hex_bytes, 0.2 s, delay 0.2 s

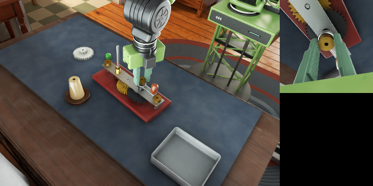R 31 509 530, 0 100 0, 90 0 44, 27. Camera 606, 4 73 69, 100 -5 0

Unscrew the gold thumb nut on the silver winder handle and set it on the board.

800800800801802411C99
